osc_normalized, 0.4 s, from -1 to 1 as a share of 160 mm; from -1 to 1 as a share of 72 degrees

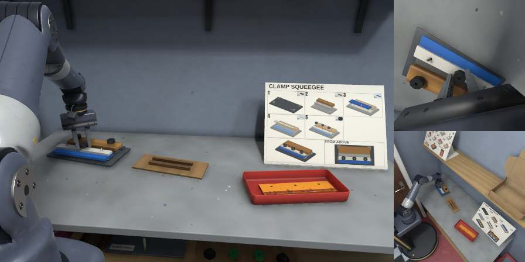R 634 186 53, -1 0 -100, -59 81 0, 29. Base. Camera -174 -291 458, 92 7 -38, 8 -100 1

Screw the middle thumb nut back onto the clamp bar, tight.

[0.000, 0.000, 0.000, -0.005, -0.004, -0.711, 0.57, 0.000, 0.000, 0.000]
